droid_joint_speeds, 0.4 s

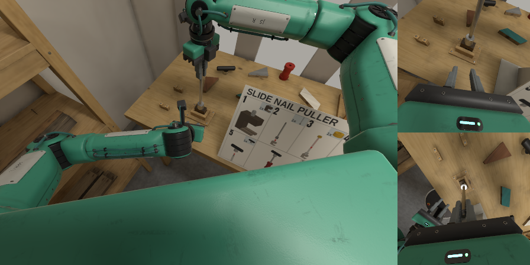R joints 90 31 -85 101 -89 95 34, 571 -97 242, 0 0 -100, 60 -80 0, 12. L joints 52 21 -88 126 10 -89 -105, 460 -45 95, 66 -27 -71, -37 -93 1, 30. Torso joints 680. Base. Camera 121 -12 634, 49 -8 -87, -17 -99 0

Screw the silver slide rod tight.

[-0.01, 0.00, 0.01, 0.00, -0.01, 0.00, 2.21, 1.00, 0.00, 0.00, 0.00, 0.00, 0.00, 0.00, 0.00, 0.72, 0.000, 0.000, 0.000, 0.000]
